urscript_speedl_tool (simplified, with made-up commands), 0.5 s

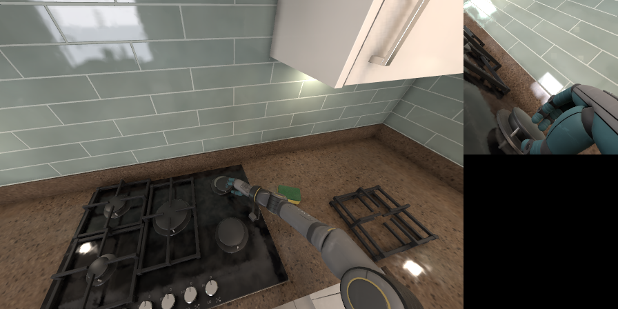R -5 576 397, -50 77 40, -60 -64 48, 22, tips 12 22 104, 18 57 105, 4 57 105. Base. Head 75 43. Camera 618, 0 68 73, 100 0 0

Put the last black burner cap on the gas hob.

speedl(in_tool([-0.008, 0.039, 0.030, 0.00, 0.00, 0.00]), a=5)
rq_move(185)
set_thumb([0.000, 0.000, 0.000])
set_index([0.000, 0.000, 0.000])
set_middle([0.000, 0.000, 0.000])
set_base([0.000, 0.000, 0.000])
set_head([0.00, 0.00])
